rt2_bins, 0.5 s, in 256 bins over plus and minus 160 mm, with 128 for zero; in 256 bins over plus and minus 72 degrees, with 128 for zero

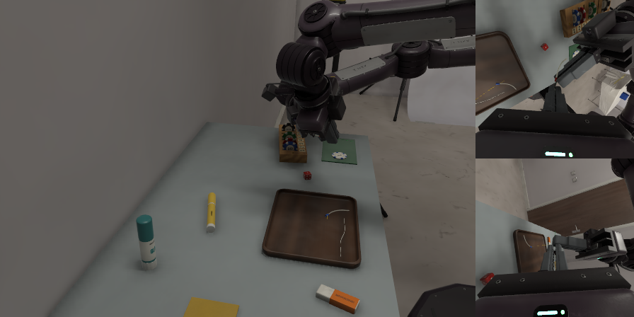R 583 140 134, -43 89 -17, 11 23 97, 4. L 565 165 139, -33 -49 -81, -22 -79 57, 1. Camera 591 947 462, 19 -87 -44, -98 -22 0

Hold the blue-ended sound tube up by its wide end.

0 128 128 128 128 128 128 242 128 128 128 128 128 128 226
